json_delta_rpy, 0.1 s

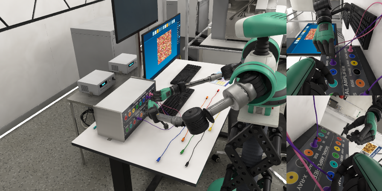R 642 -55 149, 97 16 -20, -14 99 8, 0, tips 18 43 105, 19 54 107, 7 45 62, -10 43 56, -22 42 51. L 605 103 146, 78 -25 -57, 10 95 -29, 9, tips 18 -30 107, 18 -64 108, 6 -43 74, -10 -40 66, -22 -39 59. Base. Camera -37 1357 1031, 41 -78 -48, -90 -43 -6

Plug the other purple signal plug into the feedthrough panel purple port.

{"right": {"position": {"x": -2.3, "y": -0.3, "z": -4.3}, "rotation": {"roll": -0.2, "pitch": 0.2, "yaw": 0.0}}}
